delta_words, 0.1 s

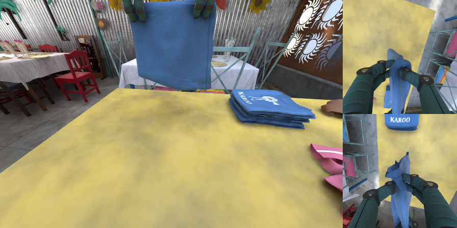R 69 -48 359, -1 98 18, 0 18 -98, 2, tips 0 -6 145, 12 11 147, -12 14 145. L -77 -42 360, 0 99 17, 1 -17 99, 0, tips 0 -1 143, 12 -17 146, -12 -19 145. Base. Head 0 35. Camera 1058, 0 57 82, 100 0 0

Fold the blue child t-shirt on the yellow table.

R right 0 tipaway 0 close 1t500523486i500480491m500485494 L right 0t500483489i500518493m500515494 B502531509
